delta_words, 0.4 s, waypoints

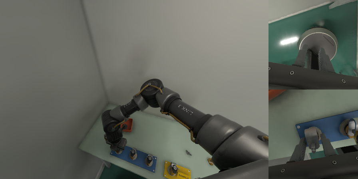R -101 697 226, -1 100 0, 95 1 -32, 38. L -283 730 -1, 0 100 0, 74 0 67, 30. Base. Camera 748, 0 67 74, 100 0 0

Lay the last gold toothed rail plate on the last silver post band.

R right 23 up 69 away 1 cw 5 open 14 L right 0 B500500500
